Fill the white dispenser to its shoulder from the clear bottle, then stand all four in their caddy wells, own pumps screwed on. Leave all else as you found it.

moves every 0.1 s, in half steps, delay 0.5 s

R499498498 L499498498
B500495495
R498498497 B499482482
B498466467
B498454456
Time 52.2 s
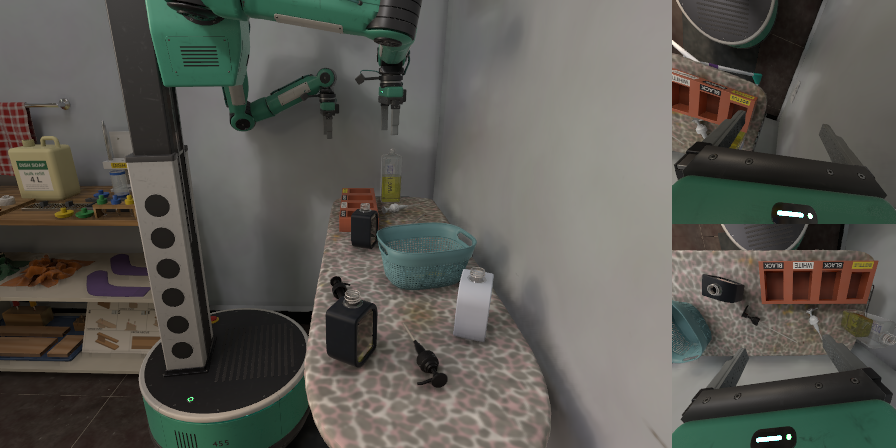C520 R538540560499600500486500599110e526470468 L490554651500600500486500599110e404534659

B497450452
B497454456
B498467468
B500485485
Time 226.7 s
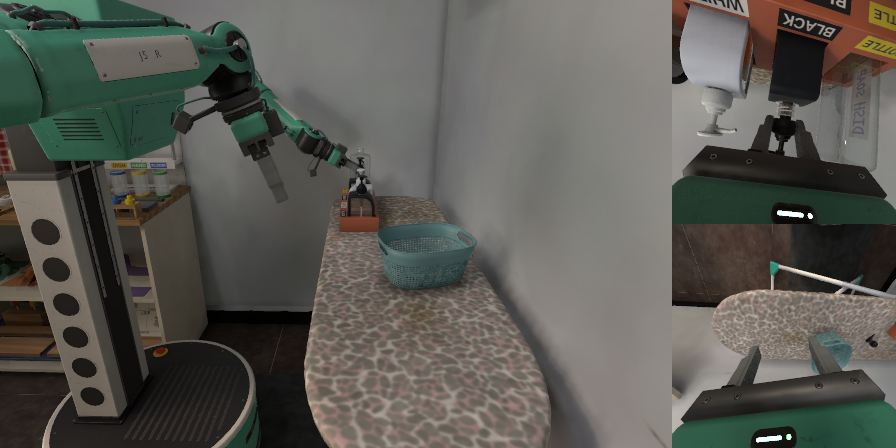C520 R475543406533594507478500598071e405501325 L523577598586551505495499600031e411500640

L490500499
L490498499
L493498500499500491500
L496500500502500480500
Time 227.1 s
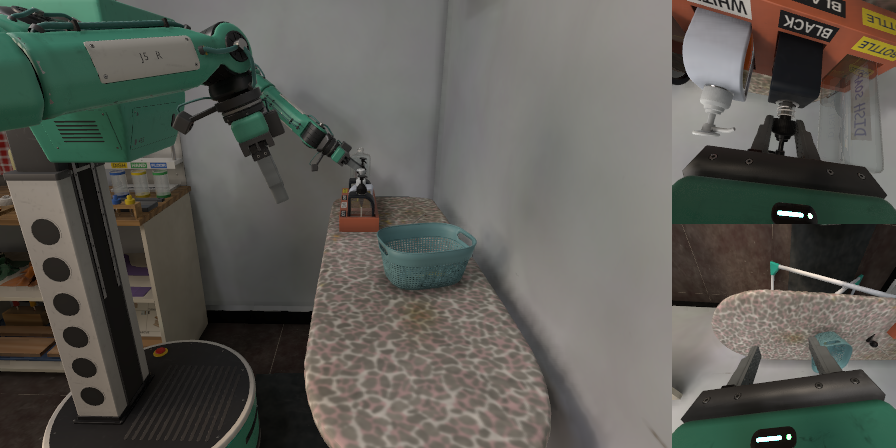C520 R476543406533594507478500598071e405501325 L524578598580560504495499600031e413497640

L497502499501500478500
L499504498
L502506499500500496500
L503508501
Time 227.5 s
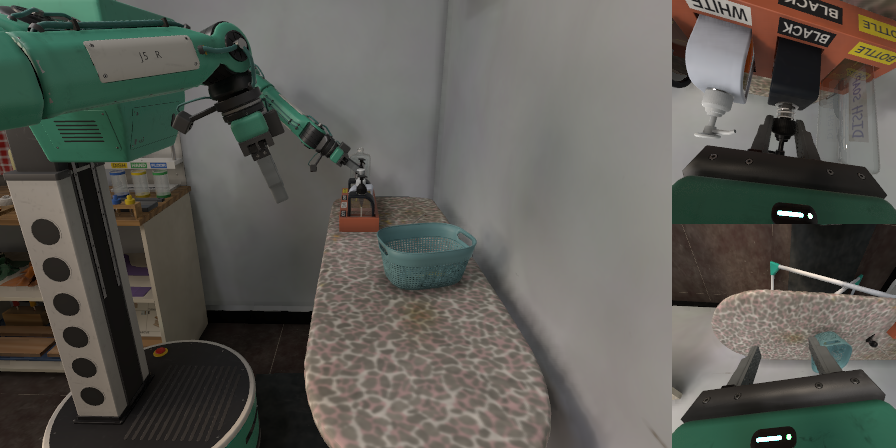C520 R475543406533594507478500598071e405501325 L523578598580559504496499600031e412498640

L500508500
L500506500
L499506498
L497506499
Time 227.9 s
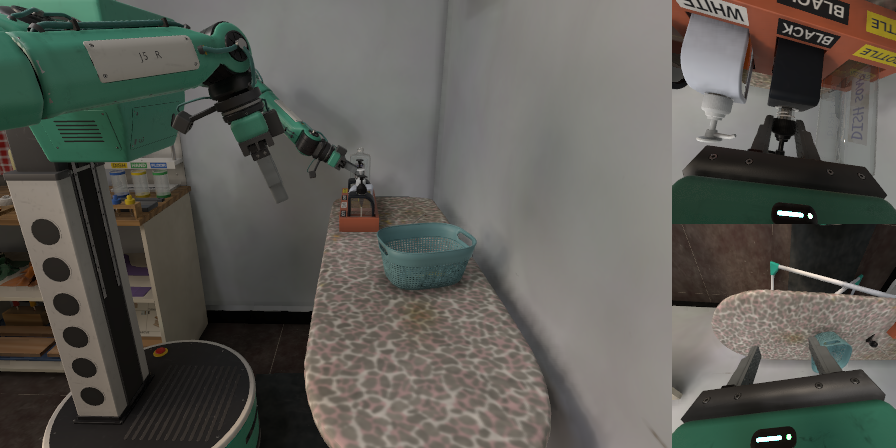C520 R475543406533594507478500598071e405501325 L523579598587550504495500600031e412500640

L497506499
hold
L499498498
hold
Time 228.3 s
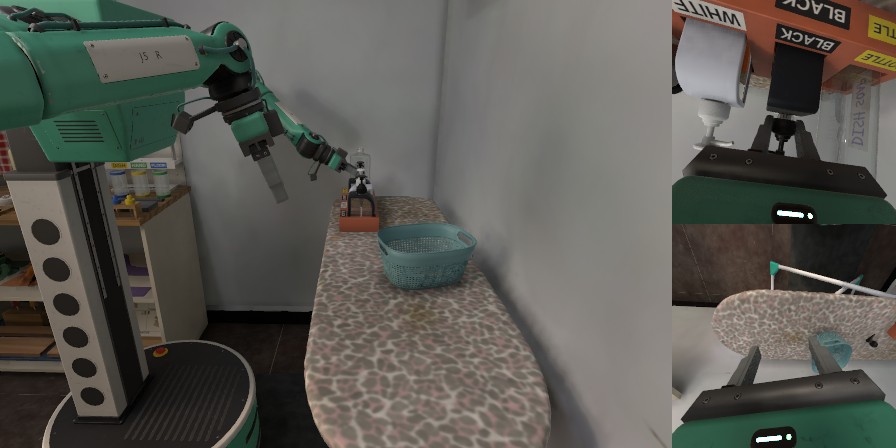C520 R475543406533594507478500598071e405501325 L523581598587549504496499600031e412501640

hold
hold
hold
hold
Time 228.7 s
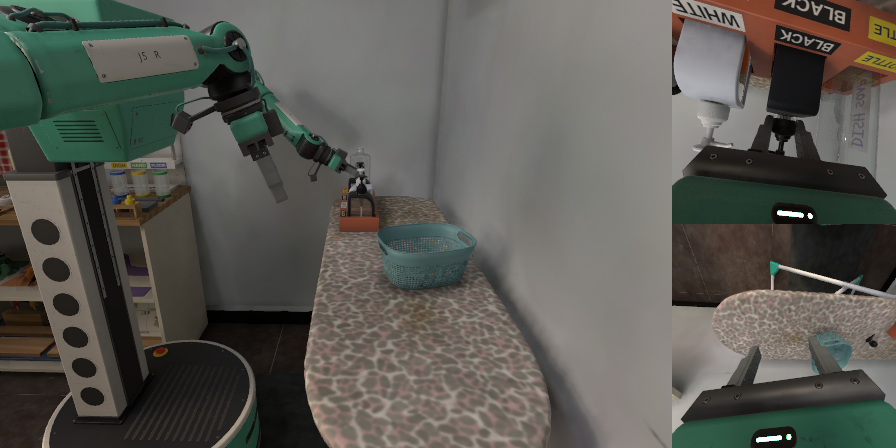C520 R475543405533594507478500598071e405501325 L523581598587549504495499600031e412501640

hold
hold
L497500499500500500517
hold
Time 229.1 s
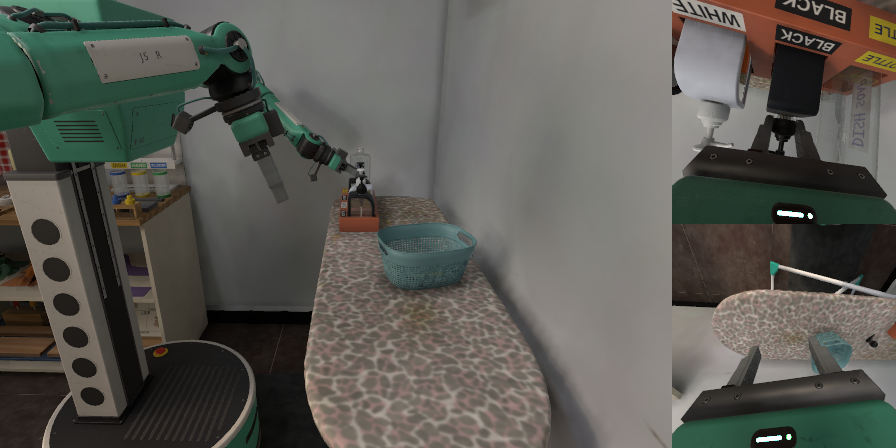C520 R475543406533594507478500598071e405501325 L523581598587549504496499600031e412501640

hold
hold
L493494500
L484488500
